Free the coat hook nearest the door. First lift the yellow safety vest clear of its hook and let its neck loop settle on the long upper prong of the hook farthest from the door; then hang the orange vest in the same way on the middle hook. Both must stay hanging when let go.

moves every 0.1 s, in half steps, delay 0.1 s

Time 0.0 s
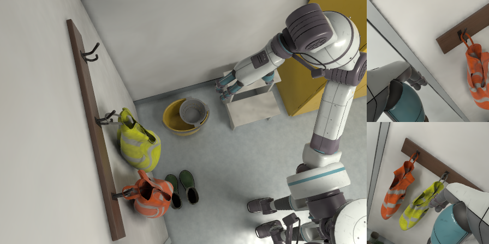C574 R541711336500600500404500472119t521486652i530630654m506630655e633743368 L528712219500600500596500528119t521514652i530370654m506370654e603730153

hold
R492504501495504504500t500503501i500497501m500496500
R479510500487510506500t500504501m500499500
R468516500480516510500t500516504i500490503m500495501
R460520500477520514500t500501500i500498500m500498500
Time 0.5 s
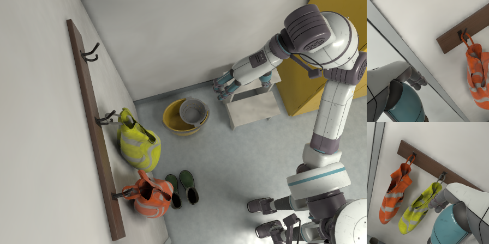C574 R538712335497600494403495477117t521490653i530627655m506628655e633745369 L528712219500600500596500528119t521514652i530370654m506370654e603730153

R458522501473520515500t500507502i500497501m500497500
R460522500473520515500t500515502i500493501m500495500
R460522498474522517500t500496499i500504498m500500499
R459522496474522517500t500499500i500502500m500498500
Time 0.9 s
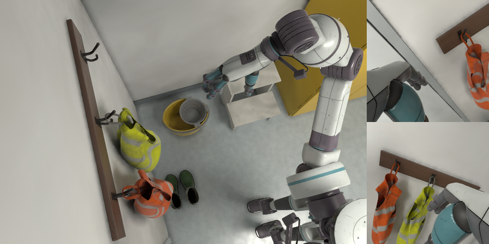C574 R528717334483595475402481496097t521503656i530618656m506623655e635754378 L528712219500600500596500528119t521514652i530370654m506370654e603730153

R459524496474520517500t500488497i500507498m500502500
R459524496474522517500e517538528
R458524499474522517500m500502500e520534523
R460524498473522515500
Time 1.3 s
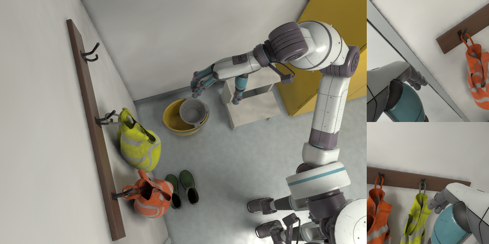C574 R519721333469588463405473514111t521493653i530624655m506624655e636760382 L528712219500600500596500528119t521514652i530370654m506370654e603730153

R459524496473522515500
R458524494474522517500
R458526494474522517500
R459526496473520515500
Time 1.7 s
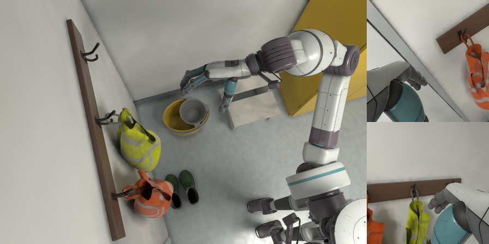C574 R510726332454575453412468535113t521491653i530625654m506625655e639766386 L528712219500600500596500528119t521514652i530370654m506370654e603730153

R459524496473520515500
R458526494474522517500
R460526494476522516500e532478482
R460524492475522514500e531466473
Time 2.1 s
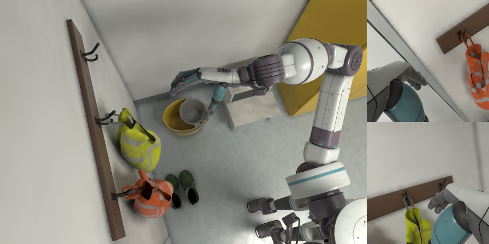C574 R499731331437557448424467556113t521491653i530625654m506625655e645767386 L528712219500600500596500528119t521514652i530370654m506370654e603730153

R460524492473522515500e516470478
R458526492473522515500e495486491
R456528493473522515500e484490495
R455528496473522515500
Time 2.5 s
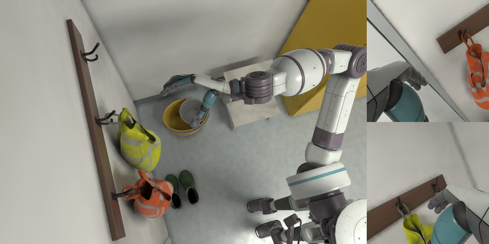C574 R491734329425542449435472571113t521491653i530625654m506625655e646763383 L528712218500600500596500528119t521514652i530370654m506370654e603730153

R456526493473522515500
R457524490473522515500
R457526489473522515500
R457526489474522517500
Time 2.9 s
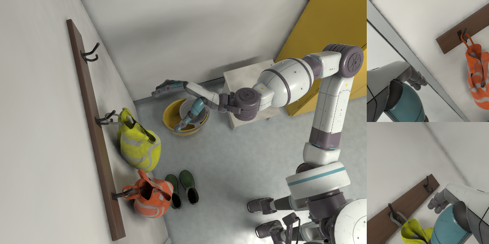C574 R481739328414525455450481585113t521491653i530625654m506625655e639761383 L528712219500600500596500528119t521514652i530370654m506370654e603730153

R455526491474522517500e408530521
R453524492473522515500e398540522
R456522495475520514500e402540516
R465520494478516511500e415536510
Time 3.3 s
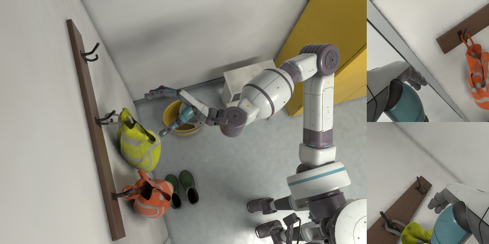C574 R472744326406507466466494594113t521491653i530625654m506625655e621767386 L528712219500600500596500528119t521514652i530370654m506370654e603730153

R479512494486510509500e445526505
Re475512502
hold
hold
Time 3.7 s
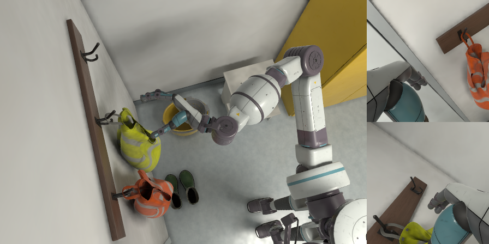C574 R468746326404500472472500596113t521491653i530625654m506625655e609772387 L527712219500600500596500528119t521514652i530370654m506370654e603730153

hold
hold
R494502502
R494502502
